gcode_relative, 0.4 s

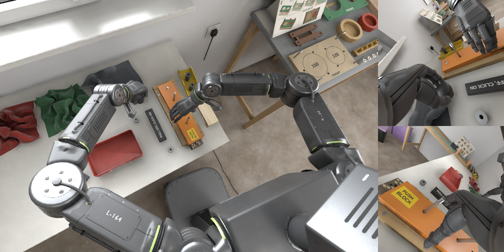R 461 39 74, 0 -2 -100, -16 99 -2, 81, tips 12 -11 103, 18 87 105, 3 89 105, -11 90 102, -23 88 86. L 575 195 111, 0 0 -100, -52 85 0, 28, tips 13 -20 104, 17 -61 105, 3 -60 105, -11 -55 102, -23 -57 92. Base. Camera 244 231 866, 20 -23 -95, -36 -92 15

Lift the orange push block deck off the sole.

T1 G91 G1 X10.4 Y1.8 Z-19.6 A-0.1 B1.9 C0.2 S80.6
T2 G91 G1 X-31.6 Y63.8 Z-19.5 A-0.3 B0.2 C-15.6 S13.6
